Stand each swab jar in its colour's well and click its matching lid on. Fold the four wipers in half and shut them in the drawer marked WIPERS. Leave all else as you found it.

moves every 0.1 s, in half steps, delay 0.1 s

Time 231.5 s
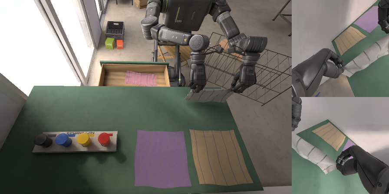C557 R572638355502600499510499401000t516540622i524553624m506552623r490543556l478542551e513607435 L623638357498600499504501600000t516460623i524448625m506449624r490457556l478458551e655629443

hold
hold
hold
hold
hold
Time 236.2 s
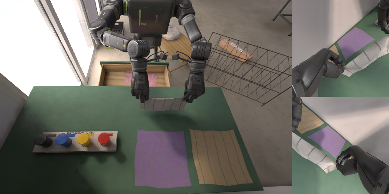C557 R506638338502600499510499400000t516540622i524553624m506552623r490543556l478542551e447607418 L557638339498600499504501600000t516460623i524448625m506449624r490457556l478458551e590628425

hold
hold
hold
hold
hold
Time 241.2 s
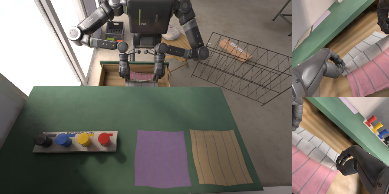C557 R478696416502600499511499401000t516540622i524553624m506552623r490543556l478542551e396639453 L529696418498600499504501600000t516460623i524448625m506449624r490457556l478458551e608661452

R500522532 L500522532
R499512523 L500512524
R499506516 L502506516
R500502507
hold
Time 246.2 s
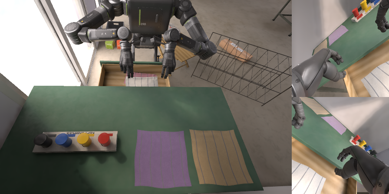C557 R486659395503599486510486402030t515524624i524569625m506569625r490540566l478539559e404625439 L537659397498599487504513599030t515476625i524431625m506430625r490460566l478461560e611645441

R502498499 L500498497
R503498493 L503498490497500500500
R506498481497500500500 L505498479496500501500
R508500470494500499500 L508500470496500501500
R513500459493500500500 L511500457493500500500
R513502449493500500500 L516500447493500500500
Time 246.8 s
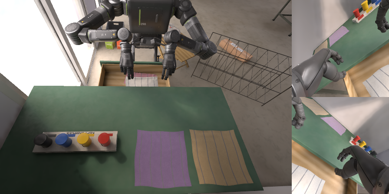C557 R487659392504599485510485402030t515524624i524569625m506569625r490540566l478539559e405626438 L538659393498599485504515599030t515476625i524431625m506430625r490460566l478461560e612645442

R517500438492500499500 L518502436491500501500
R518502428489500498500 L519502427488500501500
R520500424487500499500e529502479 L520502422488500501500e503492498
R519502423487500499500e529500479 L520502422488500501500e501490494
R520500422489500498500e532502480 L520502422488500501500
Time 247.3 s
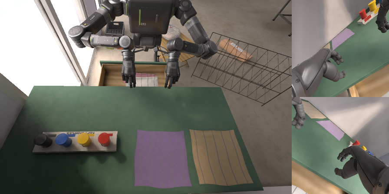C557 R491660375504597478510477403030t515524624i524569625m506569625r490540566l478539559e410627434 L542660376497597477504523597030t515476625i524431625m506430625r490460566l478461560e613644442

R520502422489500498500e535508480 L519502423487500499500
R520502422489500498500e538508480 L519500423488500501500
R519504423487500499500e539508479 L519502423488500501500
R520502422486500498500e542506480 L519500420488500501500
R520502422486500498500 L517502421488500501500
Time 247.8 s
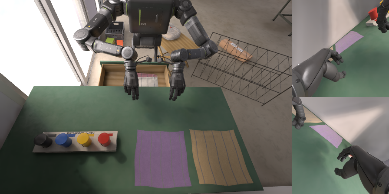C557 R496661354505595469510469406030t515524624i524569625m506569625r490540566l478539559e419628429 L547661355497595469504531595030t515476625i524431625m506430625r490459566l478461560e611642440

R520500422489500498500 L519500423488500501500
R519502423489500498500 L519502423487500499500
R519502423489500498500 L520500422486500500500
R520502422487500499500e559502480 L517502421487500502500
R520502422487500499500e565498481 L517500421488498501500
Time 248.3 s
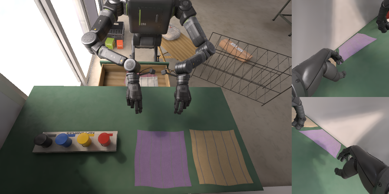C557 R500662334506592460510460409030t515524624i524569625m506569625r490540566l478539559e431630424 L551662335497592460504540592030t515476625i524431625m506430625r490459566l478461560e605641436

R520500422486500498500e570496482 L517500421488500501500
R519502423488502497500 L517500421487500499500
R517506424489502498500 L515506425488500501500
R512512435 L510512434
R506518447 L505518442496500501500
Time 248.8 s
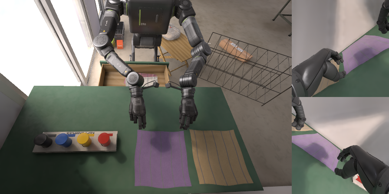C557 R505663313507587452509452413030t515524624i524569625m506569625r490540566l478539559e449629419 L556663314496588452503548588030t515476625i524431625m506430625r490459566l478461560e594638430

R502520462 L501520457
R500520476497500500500 L497520472
R497516490 L499518488
R500514500 L499514498
R498512504 L500512503
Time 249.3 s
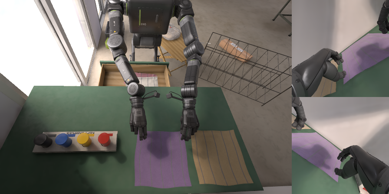C557 R506669303507587450509450414030t515524624i524569625m506569625r490540566l478539559e468628420 L557669304496587451503550587030t515476625i524431625m506430625r490459566l478461560e581633425

R499510506 L496510505
R497508507 L496508505
R500506507 L499506506
hold
R499502506
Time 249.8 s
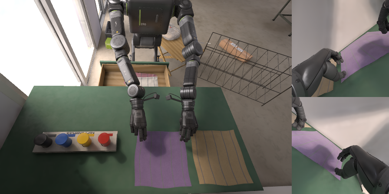C557 R506672303507586450509450414029t515525624i524569625m506569625r490540566l478539559e471628420 L557672304496587450503550587030t515475625i524431625m506430625r490459566l478461560e579634425

R498502504 L500500503t500501500
hold
Rt501498500 Lt500502500
hold
Rt501497501 Lt500503500
hold
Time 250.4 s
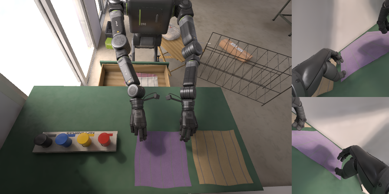C557 R506672304507587450509450414029t515526624i524569625m506569625r490540566l478539559e472628420 L557672304496587450503550587029t515474624i524431625m506430625r490459566l478461560e579634425

R497502507 L499500506
R498502511 L500500510
R497502517t501496501 L499500516
R498500521 L498498521t500505501
R499500526t501493501 L497498527
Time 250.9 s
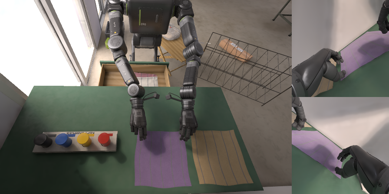C557 R506672305507586450509450414026t515528624i524569625m506569625r490540566l478539559e467630420 L557672305496587450503550587028t515473623i524431625m506430625r490459566l478461560e581636426

R498500531t501492501 L498498531e536516513
R497502534 L499498533t500506501
R496502532t500491501e458506503 L499500533t500506501
R498502531 L498500531
R497502527t500490501 L498500528t500507501
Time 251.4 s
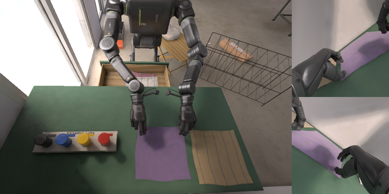C557 R506672311507586450509449414027t516527624i524569625m506569625r490540566l478539559e455633420 L557672312496587450503550587028t515474624i524431625m506430625r490459566l478461560e590640429

R497502524t499490501 L500500524t500507502
R498502518 L498500518t499507502
R498502514t499490501 L499500513
R499504508 Lt499508501
Rt499490501 Lt500509501
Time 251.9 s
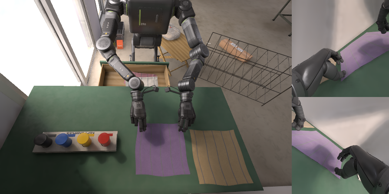C557 R506672315507586450509449414029t516525624i524569625m506569625r490540566l478539559e449633421 L557672316496587450503550587028t515474625i524431625m506430625r490459566l478461560e595643432

R499504506
hold
Rt498489501
L498502504t499510500
R497504507 L499502506
R498504511t498488501 L499502508
R497502517 L499500516t499510501
R497502524 L499500523
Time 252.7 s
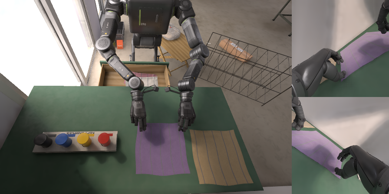C557 R506672316507586450509449414029t515526624i524569625m506569625r490540566l478539559e449634421 L557672317496587450503550587030t515475624i524431625m506430625r490459566l478461560e596643433

R497504530 L499502530t500509501
R497504537t499488501 L498502536
R497504541 L497502541
R498504546t500489502 L497502544
R496504547e468506510 L498502546
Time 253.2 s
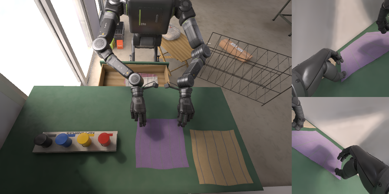C557 R506671322507586450509449414030t514524624i524569625m506569625r490540566l478539559e443636423 L556672324496587450503550586031t515476624i524431625m506430625r490459566l478461560e601647436

R498506548 L498502546
R496506547 L498502546
R498506548t500489501 L497502544e524510520
R498506548 L497502544t500508501e524508520
R498506548 L498502546e522508521
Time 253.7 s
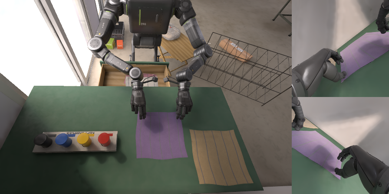C557 R505671333507586450509449414029t514525625i524569625m506569625r490540566l478539559e435638425 L556672334496586450503550586031t515476624i524431625m506430625r490459566l478461560e607650442

R498506548t501488500 L498502546t500507501e521510522
R498506548 L498502546e518510522
R498506548 L496502547e518510522
R498504548t500488501 L496502547e518508522
R496504547 L497502544
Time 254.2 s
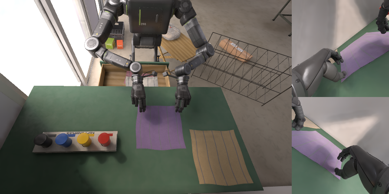C557 R505671343507586450509449414030t515524624i524569625m506569625r490540566l478539559e430639428 L556672345496587450503550586030t515476624i524431625m506430625r490459566l478461560e613652448

R498504548 L497502544
R497506544 L497502541
R497506541 L498502538
R498504536e487502507 L497502534t499507501
R498506531t499490501e491500504 L498502528
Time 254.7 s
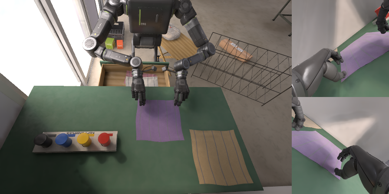C557 R505671353507586450509449414031t515524624i524569625m506569625r490540566l478539559e426642430 L555672355496586450503550586030t515476624i524431625m506430625r490459566l478461560e617654453

R498506521 L498502518
R499504516t499490502 L499500513
R500500510 L499496506
R497494507503500500500 L500490503
R498486501506500501500 L499480498504500499500t500507501
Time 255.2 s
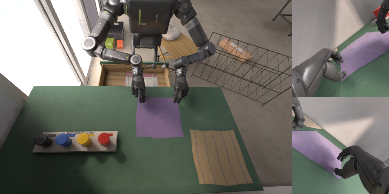C557 R505671357507586450509449414031t515524625i524569625m506569625r490540566l478539559e424641431 L555672359496587450503550587030t515476624i524431625m506430625r490459566l478461560e618655455

R499478496508500501500t500492500 L500472493507500500500
R500470486513500501500t500496500 L498468484512500499500t500499500
R499470478517500500500t500505499 L499472478516500498500t500495499
R501476477516500501500t500509499 L499478478516500498500t500494499
R501486484511500502500t500508499 L500484483513500501500
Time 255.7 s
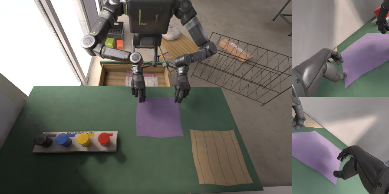C557 R505666355506590458509457410038t515516626i524569625m506569625r490540566l478539559e425637428 L555667356497590457503543590035t515480625i524431625m506430625r490459566l478461560e617650450

R500492493506500501500 L500490490507500500500
hold
hold
hold
R499498498503500500500t500498500i500503500m500503500 L499498498t500503500i500496500m500497500
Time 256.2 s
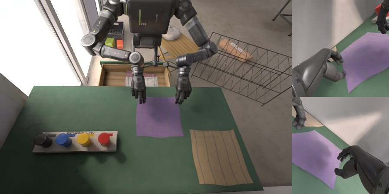C557 R505665353506593463509462408031t515524625i524569625m506569625r490540566l478539559e427634427 L555665354497593463504537593031t515476624i524431625m506430625r490459566l478461560e615647446

R498498494t500492500i500509500m500508500 L499500496503500500500t500508500i500490500m500491500
R498498487507500500500t500490500i500511500m500510500 L499500488507500500500t500510500i500490500m500490500
R499500481510500500500 L500500483512500499500
R499498474516500501500i500503500e517478486 L499498474514500500500e481476470
R497500468520500503500 L498500467519500499500
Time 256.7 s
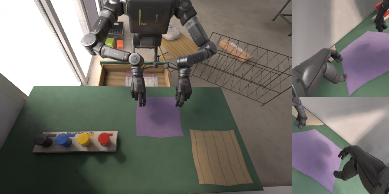C557 R505665350505595468509468406051t515514625i524580625m506580625r490540566l478539559e428633426 L555665351497595468504532595051t514486624i524421625m506420625r490459566l478461560e614646444

R495500459522500504500 L500500458523500498500
R495502455527500503500 L499502454526500499500
R495500452527500503500 L498500452527500500500
R495500452526500501500 L498502452527500500500
R497508458521500502500 L499506457522500499500
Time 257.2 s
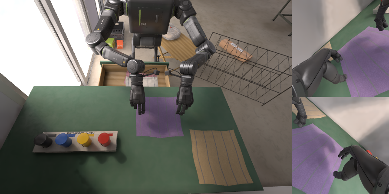C557 R503666339503599489510489401052t515514625i524580625m506580625r490540566l478539559e437627421 L555666341498599489504511599052t515487624i524420625m506420625r490459566l478461560e604639434

R497514465516500501500 L500514466516500498500
R499520478508500501500 L499520478
R497520490 L500522490
R499518498 L499518498
R498514501 L501512502
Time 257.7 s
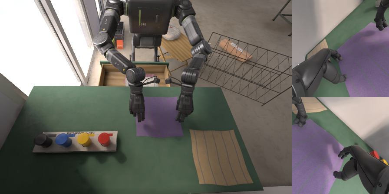C557 R503671333502600500510499401052t515514625i524580625m506580625r490540566l478539559e448625419 L555671334498600499504501600052t515487624i524420625m506420625r490459566l478461560e594634428

R500512503 L500510503
R500510503 L500510503
R498508501 L500510503
R498506501 L500508503
hold
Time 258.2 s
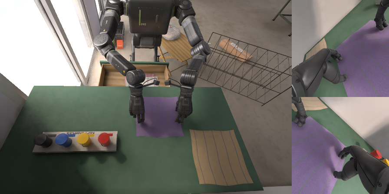C557 R503674333502600499510499401052t515513625i524580625m506580625r490540566l478539559e449627419 L555674334498600499504501600052t515487624i524420625m506420625r490459566l478461560e594636429

R500502503 L501502502
R500502503
Rm500501500
hold
Lt501500500
Lm501500500
Rt500505500i500495500m500495500 Lt500494500i500505500m500505500
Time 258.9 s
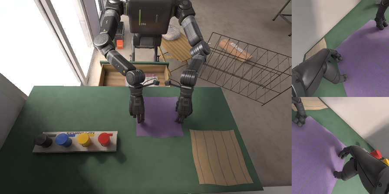C557 R503674333502600499510499401052t515514625i524580625m506580625r490540566l478539559e449627419 L555674334498600499504501600052t515487624i524420625m506420625r490459566l478461560e593636429

Lt500495500
Ri500495500m500495500 Li500505500
Rt500505500i500495500m500495500 Lt500495500i500504500m500505500
Ri500495500m500495500 Li500504500
Rt500505500i500495500m500495500 Li500504500m500505500
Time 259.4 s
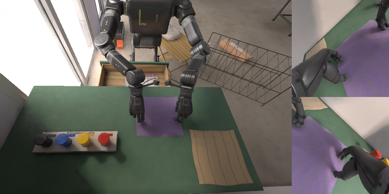C557 R503674333502600499510499401044t515515625i524573625m506575625r490540566l478539559e449627419 L555674334498600499504501600045t515486625i524427625m506426625r490459566l478461560e593636429

Rt500506500i500495500m500495500 Lt500494500i500504500m500505500
Ri500495500m500495500 Li500504500m500505500
Rt500507500i500495500m500494500 Lt500498500i500504500m500505500
Rt500508500i500495500m500494500 Li500504500m500505500
Rt500503499i500495500m500494499 Li500504500m500505500
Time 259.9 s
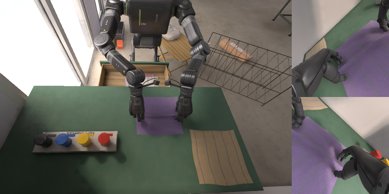C557 R503674333502600499510499401035t515517625i524565625m507568626r490540566l478539559e449627419 L555674334498600499504501600038t515486625i524433625m506432625r490459566l478461560e593636429

Ri500495500m500493499 Li500504501m500505500
Ri500495500m500494500 Li500504501m500506500
Ri500495500m500495500 L500502503i500506500m500506500
Ri500494500m500494500 Li500507499m500504499
Ri500494500m500494500 Li500507499m500501499
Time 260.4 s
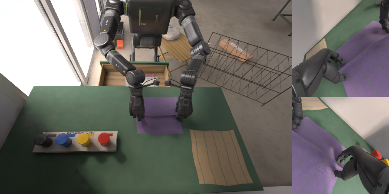C557 R503674333502600499510499401026t515518624i524557626m507561626r490540566l478539559e449627419 L555674334498600498504502600031t515485625i524441626m506437626r490459566l478461560e593636429

Ri500494499m499499499 Li500506500
Ri500494499 Li500505500
Ri500495499 Li499505500
Rt501503500i500498500 Li499506499
Rt501508499i499499499m500497499 Lt500493499i499502499m500502499
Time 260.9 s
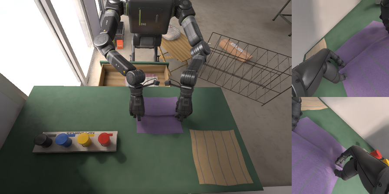C557 R503674333502600499510499401020t515520624i524549625m506560625r490540566l478539559e449627419 L555674334498600499504501600026t515484625i524449626m506438625r490459566l478461560e594636429

Rt501514498i498497498m500494498r500500497l501501498 Lt501487498i499503498m500505498r500500498l501500499
Rt501517497i498495498m500492498 Lt501482497i499504498m500507498r500500497l501500497
Rr500500497l501501497 Lt501482497i499503498m500506498
Rt501509498i499495499m500496499r500500497 Lt501487498i500502500m499505499r500500497l501500497
Rt501510498i499494498m500496499l500500498 Lt501491498i500501499m499505499r499500497
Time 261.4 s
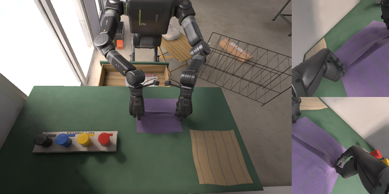C557 R503674333502600499510499401003t515531623i523546624m506553623r490540562l479540556e449627419 L555675334498600499504501600002t515469623i521459622m506445623r491460563l479461557e594636429

Rm500496499r500500497l500500498 Lt501491498i500502499m500505500l500500498
Rt501511497m500496499l500501498 Lt501492498r500500497l500500498
Rt501512497m500497500r500501497l500501498 Ll500500498
Rm500497500l500501498 Lt501492498m500505499r500499497l500499498
Rr500501498l500501498 L500498503t501492498l500499498
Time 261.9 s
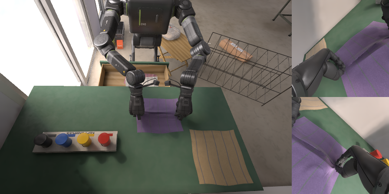C557 R503674333502600499510499401000t516532623i524545624m506549623r490541558l478541553e449627419 L555675334498600499504501600000t515465622i523456623m506448624r490460559l479461553e594636429

R500496503t501513497m499496499r500501498l500501498 L500494503t501492498r500499498
R500490503 L500490503t501492498m499504498r500499498l500499499
R500486503r500501499 L498484501m499504498
R500480503t501513496m500496498r500502499 L498478501t501492497r499499499l500499499
R500476503e500484497 L497476502r499498499l500499499
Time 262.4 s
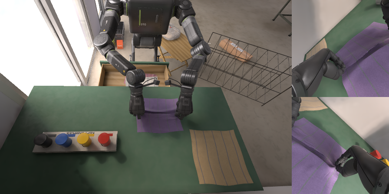C557 R503673333502600499510499401000t515534624i524546624m506548624r490542556l478542551e449627419 L555673334498600499504501600000t515463623i524456624m506452623r490458556l478459551e594636429

R500472503e502482496 L498476504
R501472502e503484498 L500474503t501492498
R501474502 L498472501m500502499
R501472502 L498472501
R500476503 L497476502
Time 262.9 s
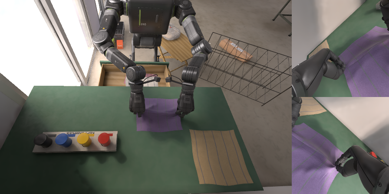C557 R503667333502600499510499401000t514534623i524545624m506548624r490543555l478542551e448623418 L555667334498600499504501600000t516463623i524455624m506452623r490457556l478458550e594633428

hold
R500494503 L500494503
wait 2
R500496503 L500494503
R500492503 L500490503
R500484503 L500484503
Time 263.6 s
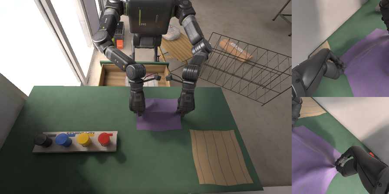C557 R504665333502600499510499401000t514535623i524545624m506548624r490543555l478542551e448622418 L555665334498600499504501600000t516463623i524455624m506452623r490457556l478458550e594632427

R500478503 L500480503
R500472503 L498472501
R498468501 L497466502
R500462503 L498460504
R500460503 L498460504e498474494
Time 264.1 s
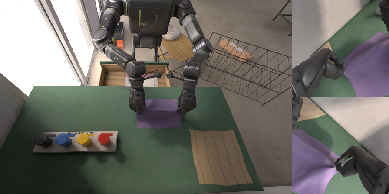C557 R504660333502600499510499401000t514535623i524545624m506548624r490543555l478542551e448619418 L555660334498600499504501600000t515463623i524455624m506452623r490457556l478458550e594630427

R499458506 L499458506
R497458507 L497458507
R497458510 L495458511
R494458509 L494458512
R492460513 L492460513
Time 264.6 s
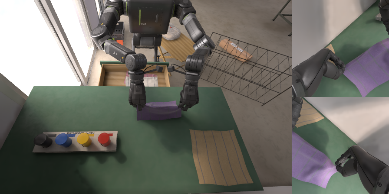C557 R503650334502600499510499401000t514535623i524545624m506548624r490543555l478542551e448615418 L554650335498600499504501600000t515462623i524455624m506452623r490457556l478458550e594624426

R492462516 L493460515
R493462517 L492462516
R494466516 L493466517
R495472513 L493472515
R495478511 L495478511
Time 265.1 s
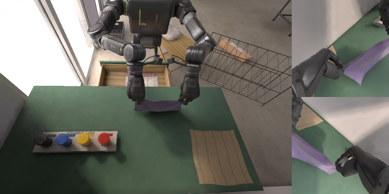C557 R502641337502600499510499401000t514535623i524545624m506548624r490543555l478542551e445611418 L552641338498600499504501600000t515462623i524455624m506452623r490457556l478458550e595621425

R496484508e496488501 L496484508
R497490507 L497488507
R498494504
L500496503
hold
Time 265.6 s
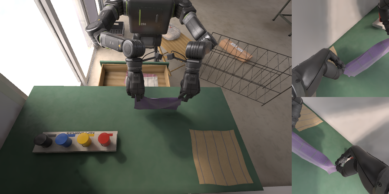C557 R501638338502600499510499401000t514535623i524545624m506548624r490543555l478542551e443609418 L552638340498600499504501600000t515462623i524455624m506452623r490457556l478458550e595620425

hold
hold
hold
hold
hold
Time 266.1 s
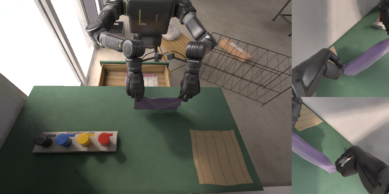C557 R501638338502600499510499401000t514535623i524545624m506548624r490543555l478542551e443609418 L552638340498600499504501600000t515462623i524455624m506452623r490457556l478458550e595620425

hold
hold
hold
hold
hold
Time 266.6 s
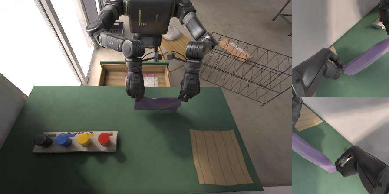C557 R501638338502600499510499401000t514535623i524545624m506548624r490543555l478542551e443609418 L552638340498600499504501600000t515462623i524455624m506452623r490457556l478458550e595620425

hold
hold
hold
R497496507 L497496507
R497496512 L494496512
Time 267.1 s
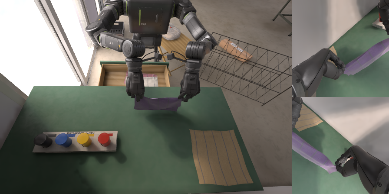C557 R501638338502600499510499401000t514535623i524545624m506548624r490543555l478542551e443609418 L552638340498600499504501600000t515462623i524455624m506452623r490457556l478458550e595620425

R491496521 L491496521
R487496529 L487496529
R481496538 L482496540
R478496548 L476494549
R474496553 L475494555
